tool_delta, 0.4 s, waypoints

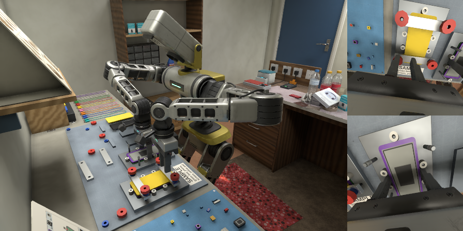R -140 532 802, 0 100 0, -51 0 86, 74. L -44 460 602, -1 100 -1, -44 0 90, 27. Base. Camera 1425, -1 42 91, 100 3 0

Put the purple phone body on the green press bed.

R500500501501500500511 B500500500
